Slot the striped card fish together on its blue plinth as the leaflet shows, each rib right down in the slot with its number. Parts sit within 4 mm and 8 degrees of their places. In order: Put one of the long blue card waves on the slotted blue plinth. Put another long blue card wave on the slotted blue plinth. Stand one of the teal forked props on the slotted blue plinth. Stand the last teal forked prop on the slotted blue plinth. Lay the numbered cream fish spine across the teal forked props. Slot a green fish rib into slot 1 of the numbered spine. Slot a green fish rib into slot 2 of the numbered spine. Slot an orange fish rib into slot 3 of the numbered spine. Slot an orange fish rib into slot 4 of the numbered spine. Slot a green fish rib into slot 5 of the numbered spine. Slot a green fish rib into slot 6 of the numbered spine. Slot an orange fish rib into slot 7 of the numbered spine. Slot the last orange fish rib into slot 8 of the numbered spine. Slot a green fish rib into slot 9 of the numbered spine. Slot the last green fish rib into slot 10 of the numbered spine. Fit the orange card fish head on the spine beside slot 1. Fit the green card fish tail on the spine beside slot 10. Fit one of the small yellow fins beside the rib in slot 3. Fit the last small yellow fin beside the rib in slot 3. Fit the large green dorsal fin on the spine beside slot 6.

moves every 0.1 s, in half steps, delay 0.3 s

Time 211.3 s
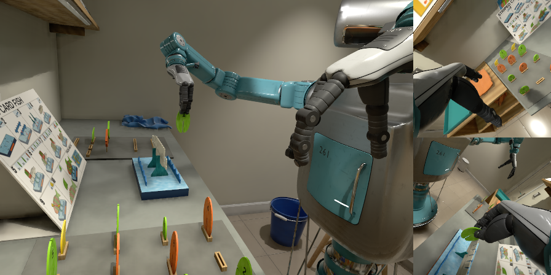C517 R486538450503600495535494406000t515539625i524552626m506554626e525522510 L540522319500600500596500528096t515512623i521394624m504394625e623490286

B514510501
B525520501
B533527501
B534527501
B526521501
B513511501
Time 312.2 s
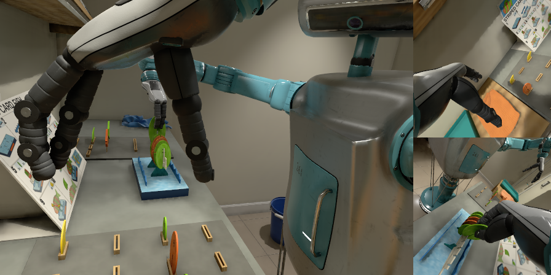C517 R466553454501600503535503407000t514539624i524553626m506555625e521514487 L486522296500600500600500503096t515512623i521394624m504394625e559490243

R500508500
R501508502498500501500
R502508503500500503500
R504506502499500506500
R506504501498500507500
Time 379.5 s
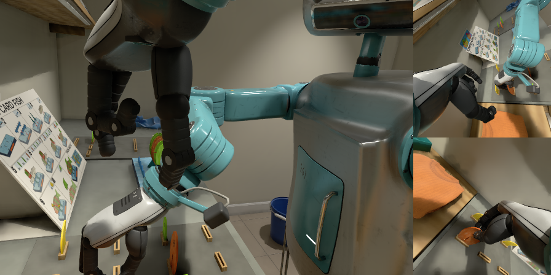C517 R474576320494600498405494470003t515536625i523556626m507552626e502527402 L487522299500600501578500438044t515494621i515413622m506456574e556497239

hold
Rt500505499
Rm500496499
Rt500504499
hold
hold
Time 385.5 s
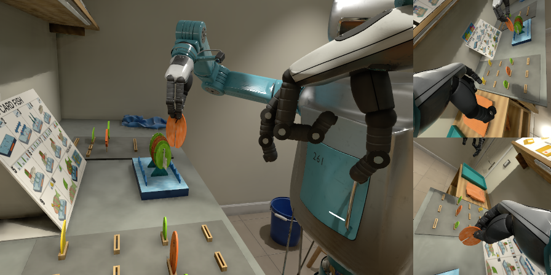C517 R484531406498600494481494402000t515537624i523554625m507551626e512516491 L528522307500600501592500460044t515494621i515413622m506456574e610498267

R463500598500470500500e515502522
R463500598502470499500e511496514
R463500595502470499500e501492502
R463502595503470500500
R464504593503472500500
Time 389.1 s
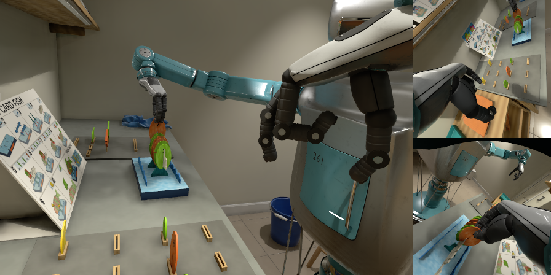C517 R465551459508599492547489413000t515537624i523554625m507551626e513522493 L528522307500600501592500460044t515494621i515413622m506456574e610497267

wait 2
R497502500500500497500
R493502498502500493500
R490504497503500490500
R490504497504500492500e483482472
R495504497503500495500
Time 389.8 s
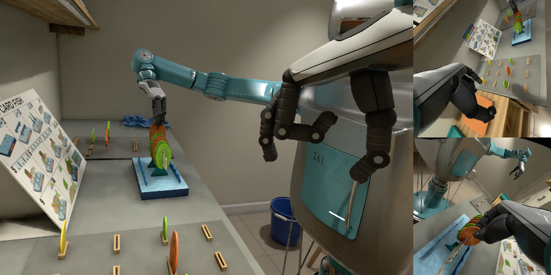C517 R465552459510599492547489413000t515537624i523554625m507551626e512522491 L528522307500600500592500460044t515494621i515413622m506456574e610497267

R498504497
R500508497
R502508499
R502508499
R500508500
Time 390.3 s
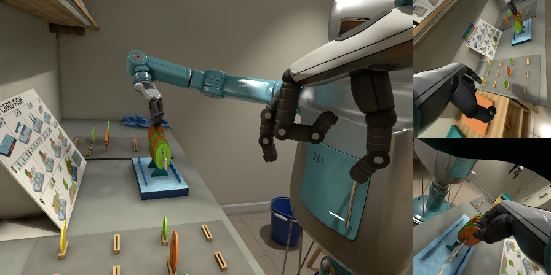C517 R463553458514599494547488412000t515537624i523554625m507551626e510520487 L528522307500600501592500460044t515494621i515413622m506456574e610498267

R501508502498500501500
R504508502498500504500
R507508505498500507500
R508504504496500508500
R505500503498500507500
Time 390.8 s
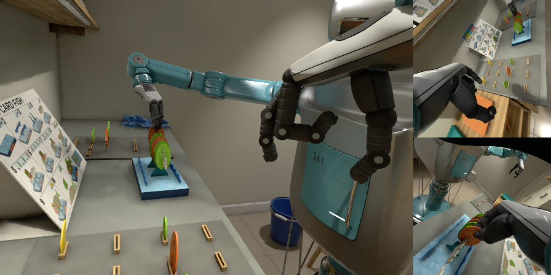C517 R464555458513599494547488412000t515538624i523554625m507551626e511521489 L528522307500600501592500460044t515494621i515413622m506456574e610498267

R503500500
R500500500498500501500
R500500500
hold
hold
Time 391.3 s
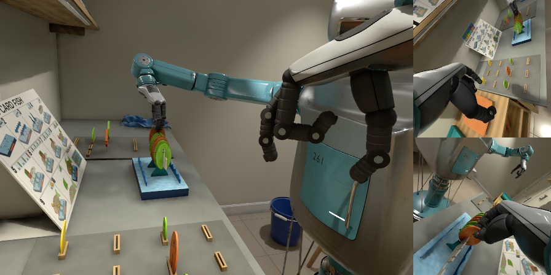C517 R465555458508599492548489413000t515538624i523554625m507551626e513522494 L528522307500600501592500460044t515494621i515413622m506456574e610498267

R500512500t500502500i500499500m500499500
R500522500t501500500i500499500m500499500
R500520500t500499500i500501500m500501500
R498510501t500498500i500502500m500502500
R497498502t500498500i500503500m500503500
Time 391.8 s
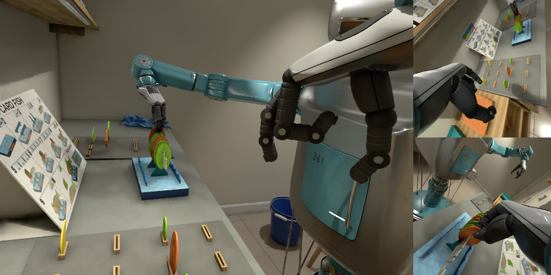C517 R465558458508599492547489413001t515537625i523554626m507551626e514523494 L528522307500600501592500460044t515494621i515413622m506456574e610498267

R498490504t500497500i500503500m500503500
R500484503t500497500i500505500m500508500
R500484500t500499500m500507499
R500488500m500504499
R500492500i501501500
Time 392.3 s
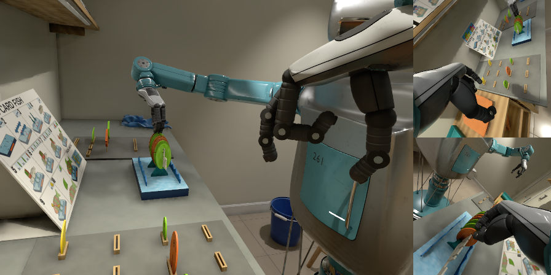C517 R465557459508599492547489413009t515533625i523558625m507556626e513523493 L528522307500600501592500460044t515494621i515413622m506456574e610498267

hold
hold
hold
R501494494500502500500t500495500i500505500m500505500
R501488489500506500500
R506486472500514500500
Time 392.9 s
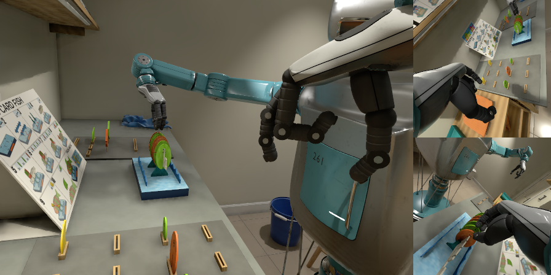C517 R465555459508599492547489413012t515533625i524561626m507560625e513522493 L528522307500600501592500460044t515494621i515413622m506456574e610498267

R511486456502522499500
R517492438503530500500
R521498427501534502500
R523500420500536500500e524502530
R523500420499538498500
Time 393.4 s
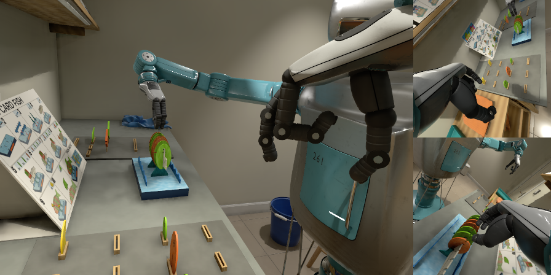C517 R466552450507599492534490406022t515528625i524565626m507565625e516523497 L528522307500600501592500460044t515494621i515413622m506456574e610498267

R523500420500538500500
R522500421500538500500
R521500420498538501500
R521500420498538501500
R522500419501538502500
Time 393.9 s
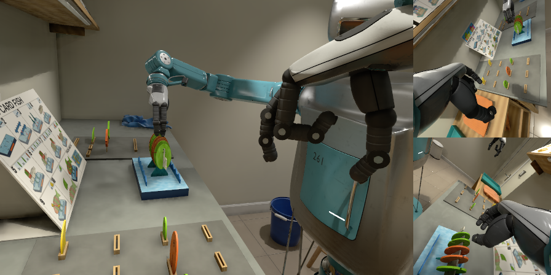C517 R472552429504600492501492400022t515528625i524565626m507565625e519523502 L528522307500600501592500460044t515494621i515413622m506456574e610497267

R522500419501538502500
R522500419500536500500e479484471
R522500421500536500500
R522500421500538500500
R523502420500538500500
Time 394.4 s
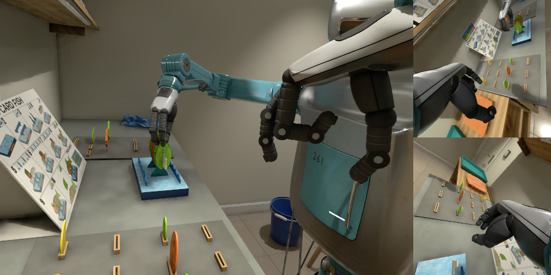C517 R478552408500600492468493406022t515528625i524565626m507565625e516521497 L528522307500600500592500460044t515494621i515413622m506456574e610497267

R522500419500538500500
R522504419501538502500
R522510419501538502500e470486414
R522516421500538500500e475488407
R522524421500538500500
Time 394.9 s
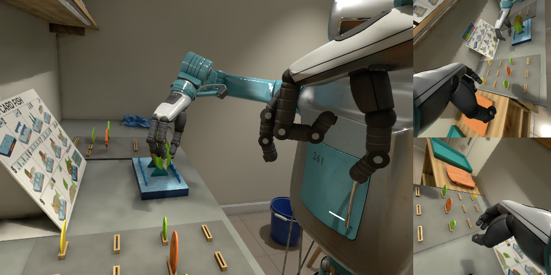C517 R483553387498600494438494422022t515528625i524565626m507565625e507518481 L528522307500600500592500460044t515494621i515413622m506456574e610497267

R521528420501538502500
R522532419501538502500
R523532420501538502500
R522536424500536500500e511508392
R519536431500532500500
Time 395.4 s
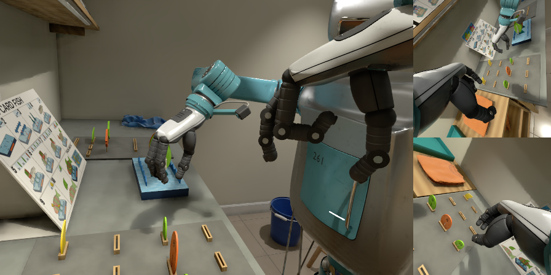C517 R488559366495600496415494447022t515528625i524565626m507565625e502518454 L528522307500600500592500460044t515494621i515413622m506456574e610497267

R513542449501522502500
R508544468501514502500
R502538486
R499526496
R500514500
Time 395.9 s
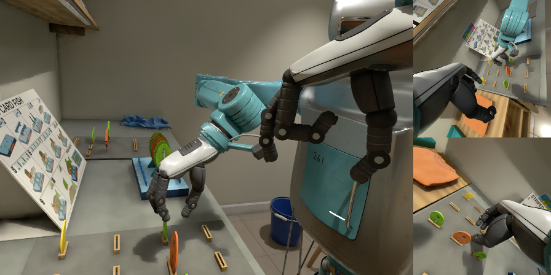C517 R492569351495600499405494469022t515528625i524565626m507565625e506522432 L528522307500600500592500460044t515494621i515413622m506456574e610497267

hold
hold
hold
R501506502t500507500i500494500m500495500
R501512502
R501518502t500507500i500494500m500495500
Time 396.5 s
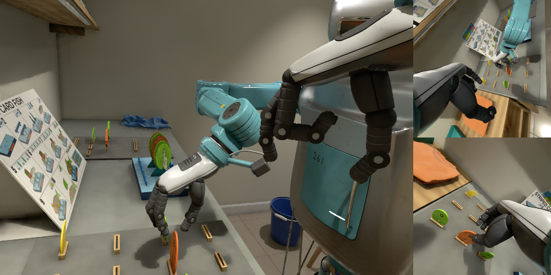C517 R492573350494600498405494470022t515528625i524565626m507565625e506524431 L528522307500600501592500460044t515494621i515413622m506456574e610497267

R501522502500502500500t500506500i500494500m500495500
R500520500t500505500i500494500m500495500
R500516500t500506500i500494500m500495500
Rt500505500i500494500m500495500
Rt500502499i499498499m500495500
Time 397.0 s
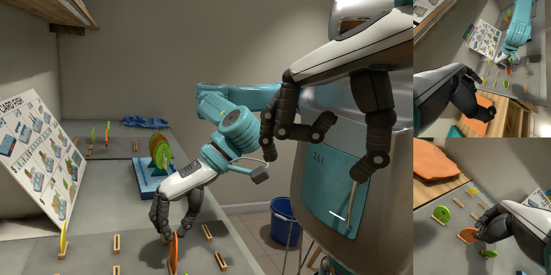C517 R493577350494600498405494471004t515538625i524556626m507557625e506527431 L528522307500600501592500460044t515494621i515413622m506456574e610497267

Rt500506498i499496498m499499499
Ri499497498
Ri499498499
Rt501506498m500499499
Ri499497499
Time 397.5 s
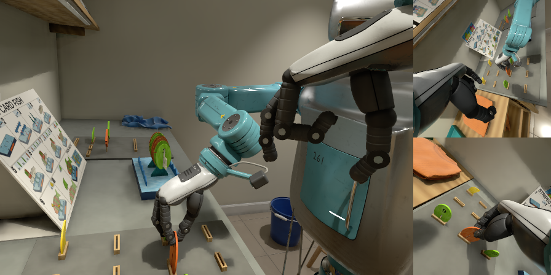C517 R493578350494600498405494471000t515539625i524553626m506555625e506527431 L528522307500600501592500460044t515494621i515413622m506456574e610497267

hold
hold
R500496500
R500490500
R500478500e497482500
R500466500e497476502
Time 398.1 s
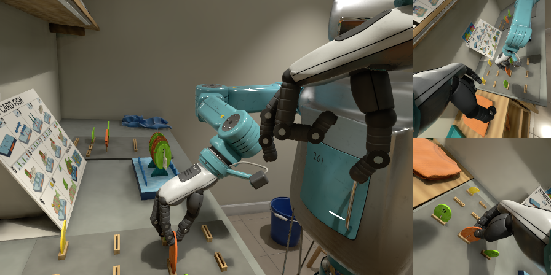C517 R493578350494600498405494471000t515540625i524554626m506555625e506527431 L528522307500600501592500460044t515494621i515413622m506456574e610497267

R498454507504498499500e497470502
R496442514510496497500e498462504
R491436525518494494500e499454506
R487432536525492490500
R485432545531490491500
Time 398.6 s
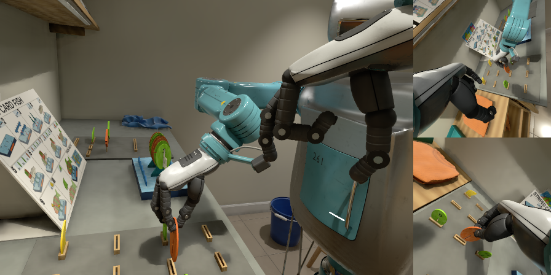C517 R492568352495600501405496469000t515540625i524554626m506555625e506520432 L528522307500600501592500460044t515494621i515413622m506456574e610498267

R483432549534488488500
R483434552534486485500
R483434552532486485500e507444509
R482438555529486482500e510438510
R482438558527484479500e511440514
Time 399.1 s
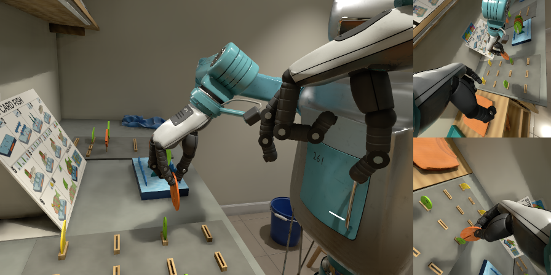C517 R489550364504596528409515461000t515540625i524554626m506555625e506508434 L528522307500600501592500460044t515494621i515413622m506456574e610497267

R480442559524482476500e514442517 Le500500500
R480446559523482474500e516446518
R480456562520482474500e509466518
R480466565514480473500e502480522
R478478566510478471500e498488527
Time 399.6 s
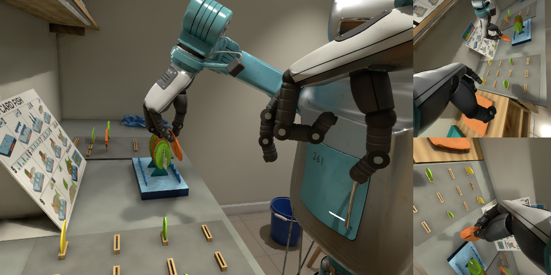C517 R485534380516585551421541455000t515540625i524554626m506555625e509493438 L528522307500600501592500460044t515494621i515413622m506456574e610497267

R478482566508478471500e501486530
R481482566505478471500e503486533
R482482568500478472500e501490537
R479482567494476474500e500490538
R479482567492476473500
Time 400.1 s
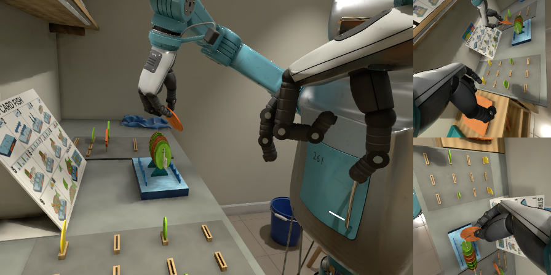C517 R480527398525575562444563446000t515540625i524554626m506555625e510488445 L528522307500600501592500460044t515494621i515413622m506456574e610497267

R482480568487476474500
R484482566484474477500e500498541
R483482565479474481500e503498546
R483482565479476483500e501506543
R483486565478476485500e501512543
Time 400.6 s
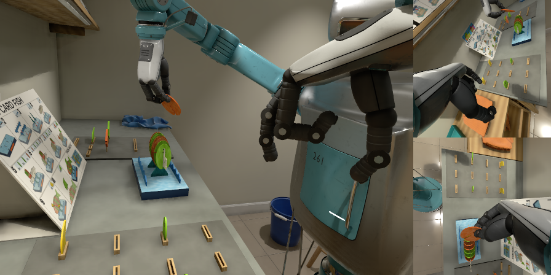C517 R475523416529574560474567430000t515540625i524554626m506555625e510488456 L528522307500600501592500460044t515494621i515413622m506456574e610498267

R483490562474476487500
R484498561473476491500
R486508560472478494500
R487518561471478495500
R486522560470478498500
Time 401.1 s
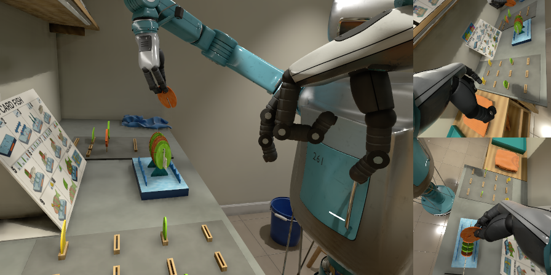C517 R471520432526584549498551414000t515540625i524554626m506555625e510491468 L528522307500600501592500460044t515494621i515413622m506456574e610498267

R488526558470480501500
R488526556470480504500
R488528556469480506500
R488530556469482509500
R489532554469484512500e519528553
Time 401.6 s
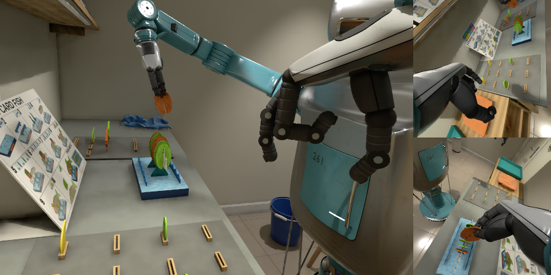C517 R468526447518594528517525405000t515540625i524554626m506555625e511499482 L528522307500600501592500460044t515494621i515413622m506456574e610498267

R490534552469484512500e519528546
R490536549472484512500e518528539
R491538543475486510500
R492538529482492506500
R497536515491496505500
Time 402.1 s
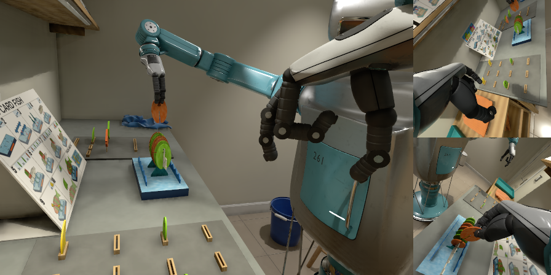C517 R464535459506600503530501405000t515540625i524554626m506555625e516507495 L528522307500600501592500460044t515494621i515413622m506456574e610498267

R499528506
R501520502
R500510500m500497499
hold
hold
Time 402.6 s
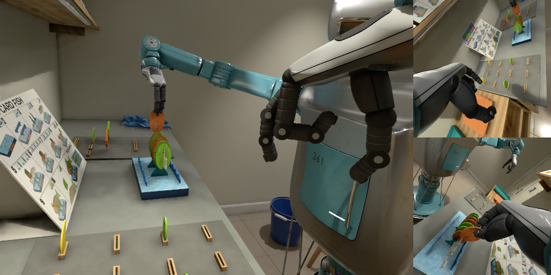C517 R463543463502600494534494406000t515540625i524554626m506555625e517512499 L528522307500600501592500460044t515494621i515413622m506456574e610498267

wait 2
R500504500498504501500
R501506502497508500500
R502508503497508500500
R500510503498508501500
R500512500
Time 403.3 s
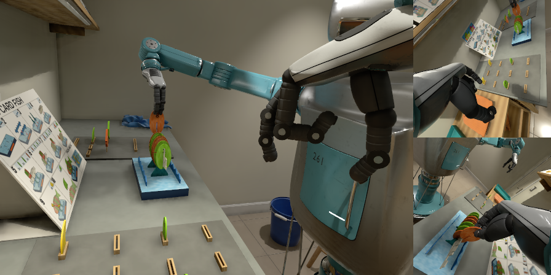C517 R463544463501600494533494406000t515540625i524554626m507555625e518513500 L528522307500600501592500460044t515494621i515413622m506456574e610498267

R500512500
R500510500
R500506500
R500504500
hold
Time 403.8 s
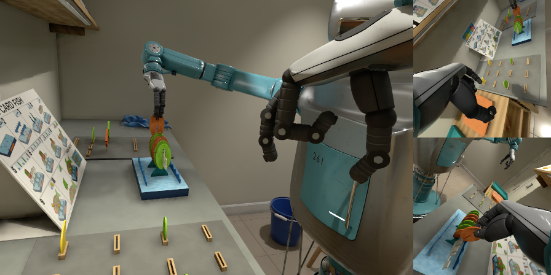C517 R463546464501600493529493404000t515540625i524554626m507555625e520514502 L528522307500600501592500460044t515494621i515413622m506456574e610498267

hold
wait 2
R500504500
R500510500
R500520500
R500526500
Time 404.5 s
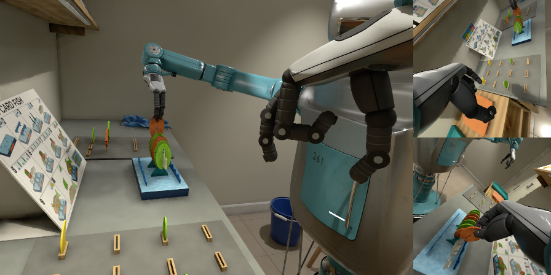C517 R463547464501600493529493404000t515540625i524554626m507555625e520514502 L528522307500600501592500460044t515494621i515413622m506456574e610498267

R500524500
R500516500
R500508500
hold
hold
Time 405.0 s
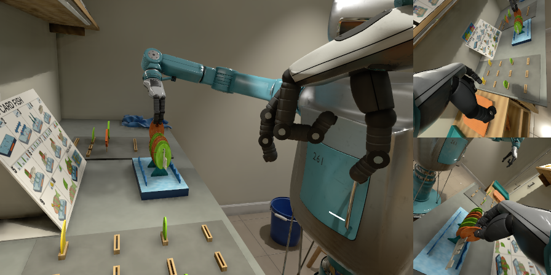C517 R463552464501600493529493404000t515540625i524554626m507555625e520516503 L528522307500600501592500460044t515494621i515413622m506456574e610498267

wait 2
R497502500502500496500
R493502498502500493500
R492504496503500490500
R492506496504498492500
R496506495503498495500
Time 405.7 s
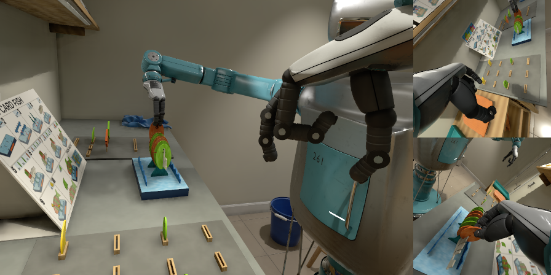C517 R463553464503600493528493404000t515540625i524554626m507555625e519516501 L528522307500600501592500460044t515494621i515413622m506456574e610498267

R499506496
R502508499
R500508500
R501508502500502503500
R504506502498500504500
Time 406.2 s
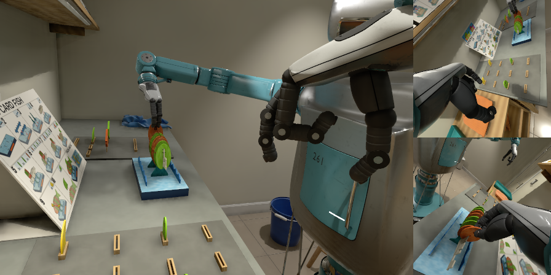C517 R462555463508600496529493405000t515540625i524554626m507555625e516517498 L528522307500600501592500460044t515494621i515413622m506456574e610498267

R507506502496500508500
R507504502495500509500
R505502503
hold
hold
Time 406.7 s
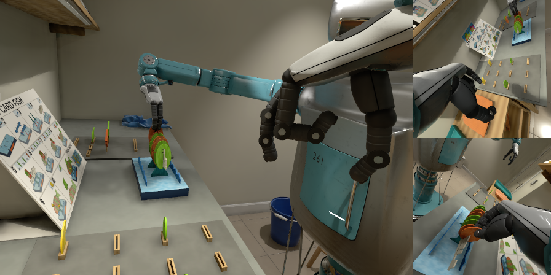C517 R463556463503600494529493405000t515540625i524554626m507555625e519518502 L528522307500600501592500460044t515494621i515413622m506456574e610498267

hold
hold
R500510500t501502499i500498499m500498499
R500518500t501500500i500499500m500499500e505498503
R500516500t500499500i500501500m500501500
R501506502t500499500i500502500m500502500
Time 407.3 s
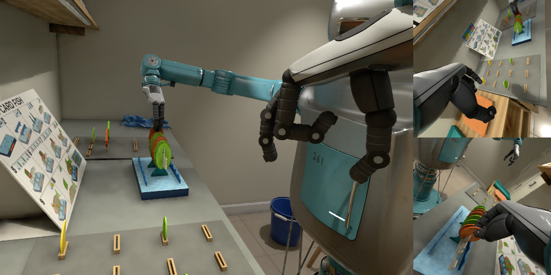C517 R463557463502600493529493405000t515540625i524554626m507555625e520518502 L528522307500600501592500460044t515494621i515413622m506456574e610498267

R500498503t500498500i500503500m500503500
R498492504t500497500i500504500m500503500
R498486501t500495500i500505500m500504500
R500482500
R500486500m500501500
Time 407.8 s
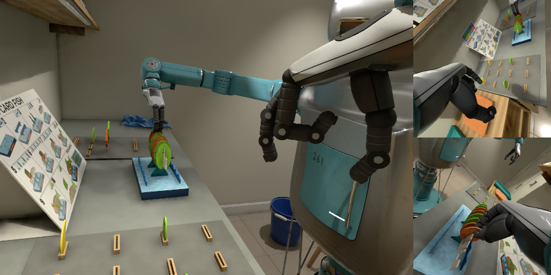C517 R463559464502600493529492405005t515537625i524556626m507557625e520518503 L528522307500600501592500460044t515494621i515413622m506456574e610498267

R500492500
hold
R500498500
hold
hold
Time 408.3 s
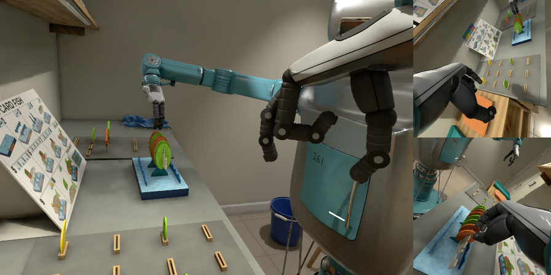C517 R463556464502600493529493405013t515533625i524561626m507560625e520517502 L528522307500600501592500460044t515494621i515413622m506456574e610498267

hold
R502494496501502502500t500496500i499504500m500505500
R503488488501504502500t500495500
R509486467500512500500i500504500
R517488441499520498500
R523492420500528500500
R528498404500532500500
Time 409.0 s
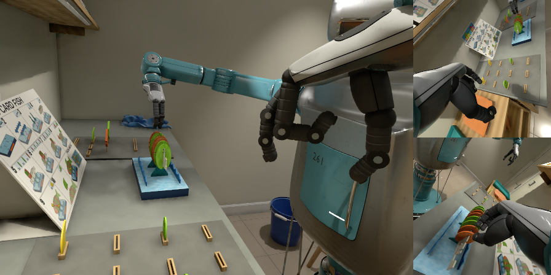C517 R464554462501600493527493404020t515529625i523564626m507564625e521516503 L528522307500600501592500460044t515494621i515413622m506456574e610498267

R529500398498534501500e513496513
R529500395498534501500e501492502
R530500397497534500500e495490494
R529500395497534500500e488488484
R529498395498534501500e481484477
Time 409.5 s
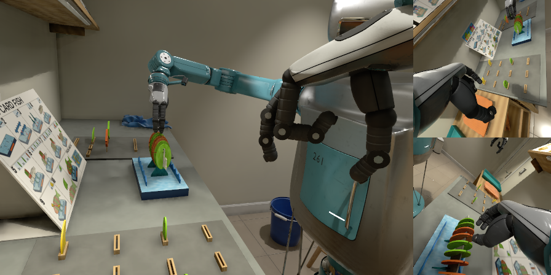C517 R470553439499600494501494400022t515528625i524566626m507565625e523516507 L528522307500600501592500460044t515494621i515413622m506456574e610498267

R529502395500536500500e475482469
R529502395500536500500e468474454
R529500395498534501500
R532498395498534501500
R530502397497534500500
